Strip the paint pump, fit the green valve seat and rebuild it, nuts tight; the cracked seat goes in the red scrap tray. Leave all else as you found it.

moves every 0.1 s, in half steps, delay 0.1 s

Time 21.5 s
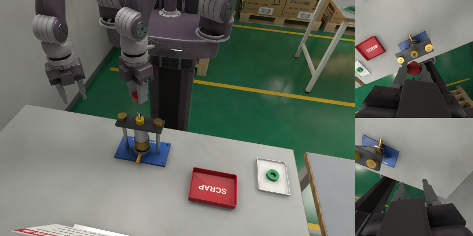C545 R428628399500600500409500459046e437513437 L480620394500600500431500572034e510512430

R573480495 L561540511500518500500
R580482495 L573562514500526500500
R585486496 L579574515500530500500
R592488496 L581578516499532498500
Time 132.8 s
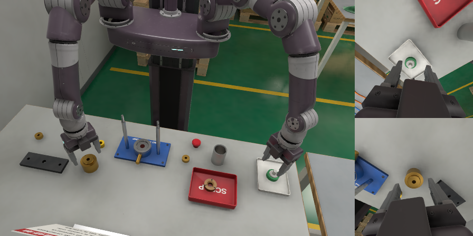C545 R431676377500600500422500438074e437558411 L597673369499600500451500587061e577556402

L519522507
L503510503
hold
hold
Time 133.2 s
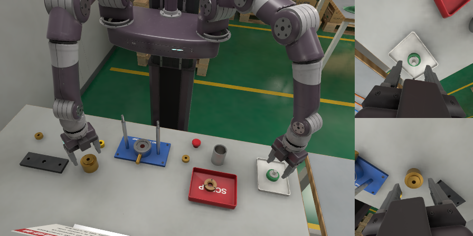C545 R431676377500600500422500438074e437558411 L601677370499600500451500587061e581561403

hold
hold
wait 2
L495496503
hold
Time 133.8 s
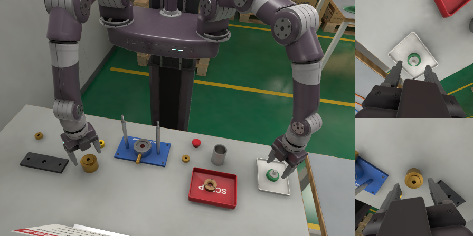C545 R431676377500600500422500438074e437558411 L601677370500600500451500587061e581561403

hold
hold
L500512502
L498526501
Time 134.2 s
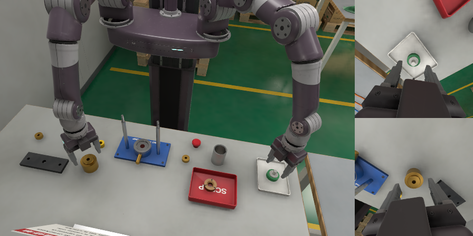C545 R431676377500600500422500438074e437558411 L601677370500600500451500587061e580561403

L498536501500498498500
L500542502
L500534502
L499522504
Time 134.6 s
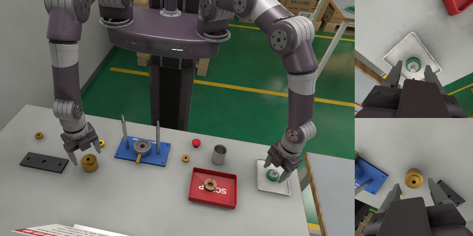C545 R431676377500600500422500438074e437558411 L601687370500600500450500587061e581570402

L498508501
hold
hold
L500498502
hold
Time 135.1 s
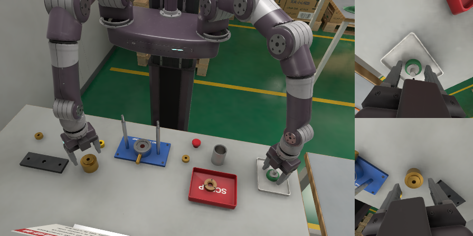C545 R431676377500600500422500438074e437558411 L601688370500600500450500587061e581572402

hold
hold
L500496502500500500460
L500496500500502500460
L500496500500502500460
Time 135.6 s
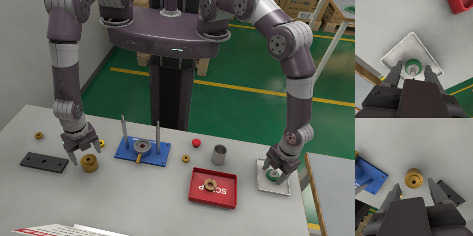C545 R431676377500600500422500438074e437558411 L601688370500600500450500587049e581572402

L498494501500500500490
L495484503500500500490
L489468503500500500490
L467450508
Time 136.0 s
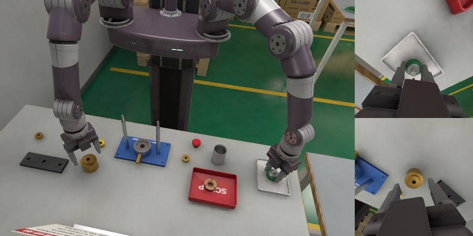C545 R431676377500600500422500438074e437558411 L601687370500600500451500587042e581570402

L438438516
L419436519
L410440521
L406446520
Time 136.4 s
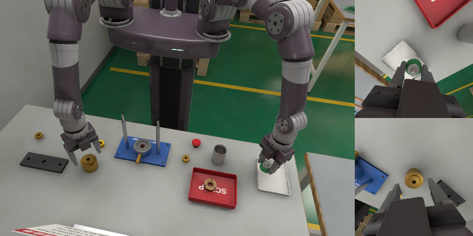C545 R431676377500600500422500438074e437558411 L587673372501600500450501587042e571552402

L406450522
L404450522
L404452522
L402454523
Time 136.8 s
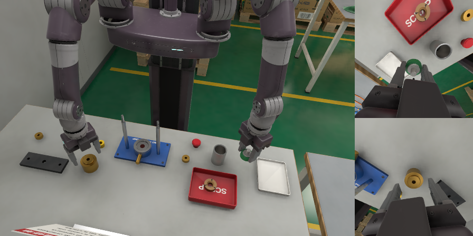C545 R431676377500600500422500438074e437558411 L569664376501600500451501587042e560543403

L402454521
L402454521
L402456521
L400458521
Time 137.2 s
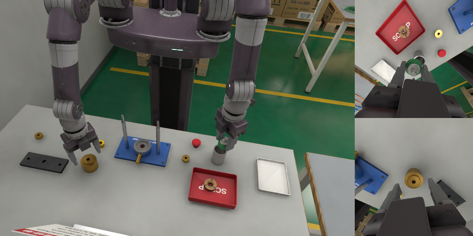C545 R431676377500600500422500438074e437558411 L549654380501600500451501587042e546532407

L402460523
L400460523
L400462521
L400464521
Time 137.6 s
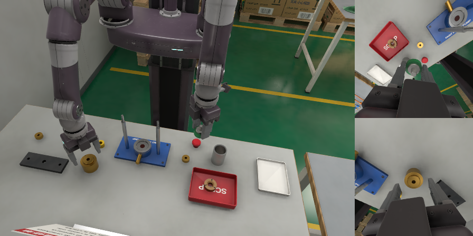C545 R431676377500600500422500438074e437558411 L527646384501600500451501587042e532525413

L400466523
Re500502502 L398470522e443484523
L396474522
L396482522
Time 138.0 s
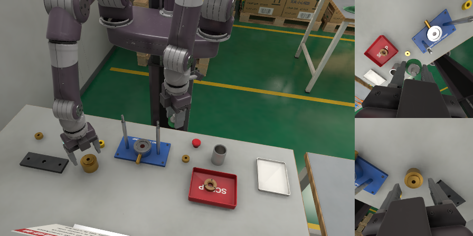C545 R431676377500600500422500438074e437558411 L503638388501600500451501587042e516520421

L396494522
L410520521
L428546515
L459576508
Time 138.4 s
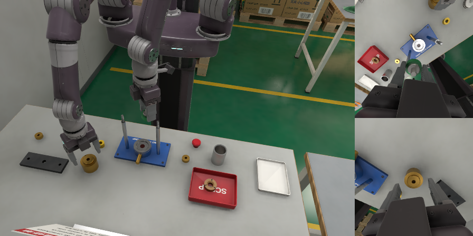C545 R431676377500600500422500438074e437558411 L482640392501600500451500587042e504526423

L484596504
L498606501
L501602502
L503586503
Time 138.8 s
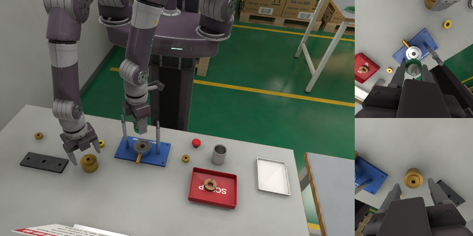C545 R431676377500600500422500438074e437558411 L478660393501600501451500587042e497542416

L503566503
L501546502
L501530502
hold
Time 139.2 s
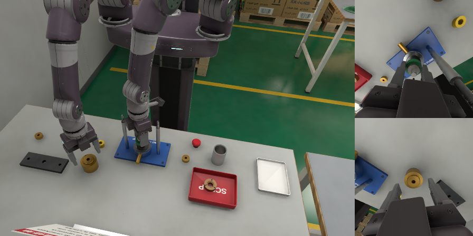C545 R431676377500600500422500438074e437558411 L478673393500600500451500587042e495551414

L502502500
hold
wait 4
L504498501
hold
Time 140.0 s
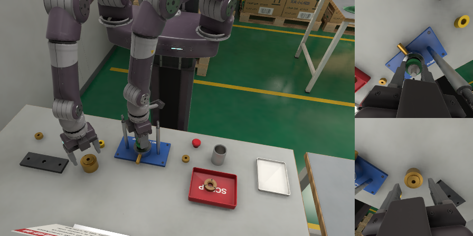C545 R431676377500600500422500438074e437558411 L478675393500600500451500587042e495552414

hold
hold
R504510501 L503504503
R506522501 L503510503
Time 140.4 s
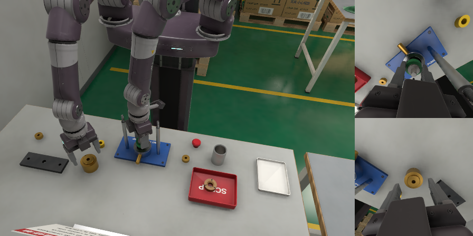C545 R431677377500600500422500438074e437559411 L479675393500600500451500587042e495553413

R504534501 L503516503
R502538500 L502516500
R501532502 L502516500
R501520502498498500500 L501512502
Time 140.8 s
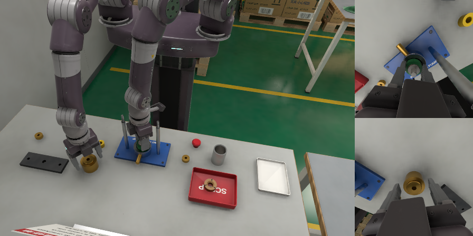C545 R431685377500600500422500438074e437566410 L479678393500600500451500587042e495556413

R501510502
L502504499
hold
hold
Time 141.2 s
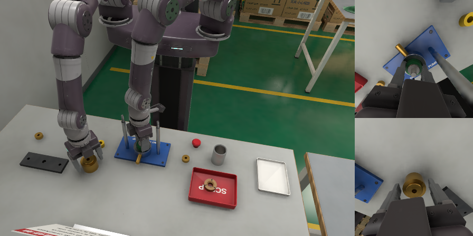C545 R431686377500600500422500437074e437567410 L479679393500600500450500587042e495557413

hold
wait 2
R504498499
hold
R504498499
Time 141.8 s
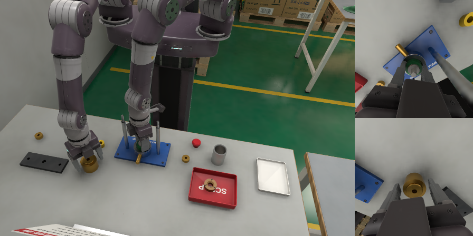C545 R432686377500600500422500437074e437567410 L479679393500600500450500587042e495557413

hold
hold
L502498500
hold
hold
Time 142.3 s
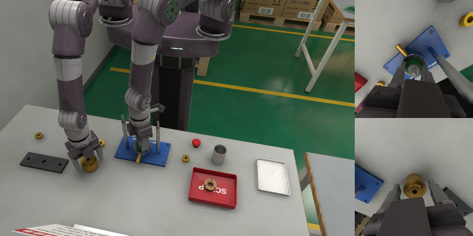C545 R432686377500600500422500437074e438567410 L479679393500600500450500587042e495556413

hold
L501498502
hold
hold
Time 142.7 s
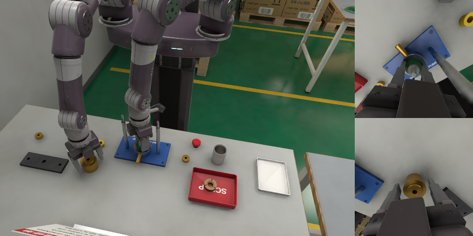C545 R432686377500600500422500437074e438567410 L479679393500600500451500587042e495556413

hold
hold
R500496502500502500460 L502500500500500500518
R500496502500502500460 L502502500
R500498500500500500460 L502502500
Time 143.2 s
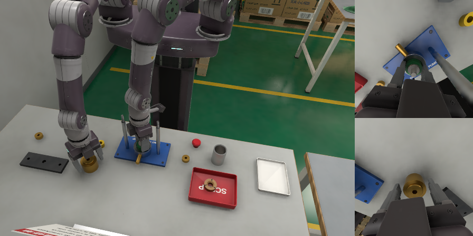C545 R432686377500600500422500438055e437567410 L479679393500600500451500587060e495557413

R502498500500500500490 L502498500
R502490500500500500490 L502484500
R504480501500500500490 L501466502
R516464500 L501436502
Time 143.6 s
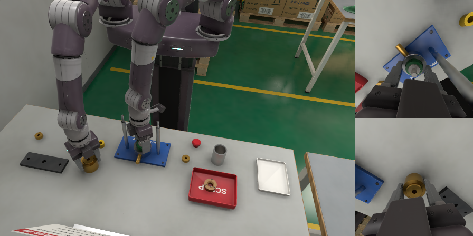C545 R432686377500600500422500438055e437567410 L479678393500600500451500587060e495556413

R533452502 L503412503
R551442502 L507398504
R569442505 L514396501500500500510
R578446509 L534404496
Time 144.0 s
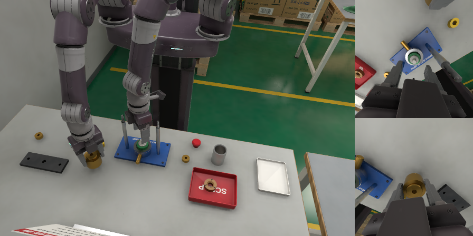C545 R440676377500600500422500438055e445556411 L480658393500600500451500587060e500536418

R581450516 L557420494
R583450523 L582448491
R585450531 L599478489
R585452540 L605502491
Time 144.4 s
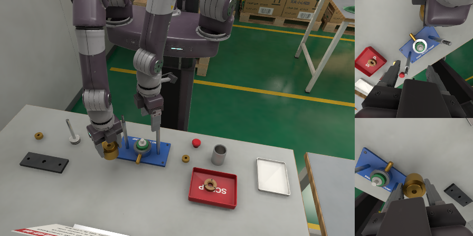C545 R457665380500600500422500437055e457545415 L493644391499600500451500587070e513525419

R583454547 L605516493
R575464556 L603526492
R564478559 L601532492
R541502543502500500500 L600536494
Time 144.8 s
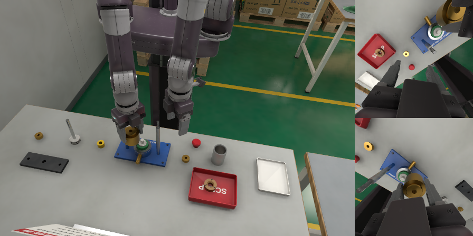C545 R474657390500600499422500437055e467537422 L516648389499600500451499587070e525527413

R521522524 L600540496
R506528508 L598544495
R501522502 L594546496
R499510504 L589550497
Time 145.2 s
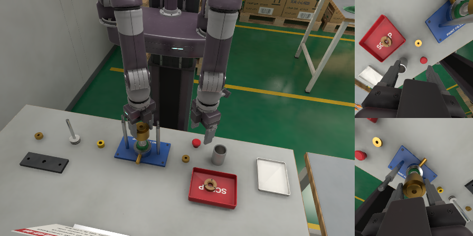C545 R478661394500600500422500437055e470540421 L534656388499600501451499587070e536532408

R499500504 L581550499
L555544503
L528534505
L510520502
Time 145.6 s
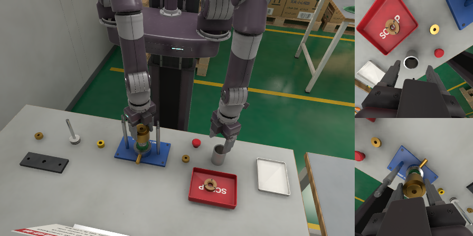C545 R478663394500600500422500437055e470541421 L550667387499600501451499587070e548541403

hold
hold
hold
hold
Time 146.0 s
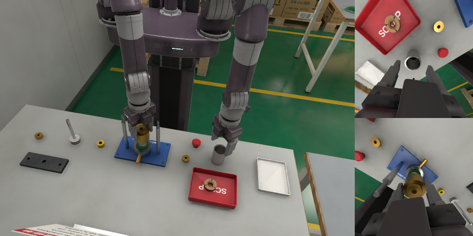C545 R478663394500600500422500437055e470541421 L552670387500600500451500587070e549544402

hold
hold
R495498503 L495498503
hold
R497496503
